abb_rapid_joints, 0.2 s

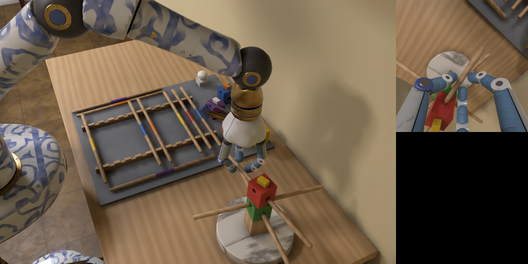R joints 15 45 -11 71 8 65 -34, 588 -211 166, -1 0 -100, 99 13 -1, 22, tips 0 -18 148, 16 11 147, -16 11 147. Torso joints 574. Base. Camera 272 -706 807, 29 67 -68, 92 -40 0
MoveAbsJ [15.4,45.4,-10.8,71.1,8.1,64.5,-34.1], vmax, fine, tool0;
g_MoveTo 21.8;
Set_thumb [0.0,-17.9,147.7];
Set_index [16.1,10.7,147.1];
Set_middle [-16.3,10.7,147.4];
Set_torso [573.9];
Set_base [0.0,0.0,0.0];

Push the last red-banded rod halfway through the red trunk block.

g_MoveTo 23.3;
Set_thumb [0.0,-19.3,146.8];
Set_index [16.7,10.4,146.1];
Set_middle [-16.8,10.1,146.4];
Set_base [0.1,-0.2,0.0];
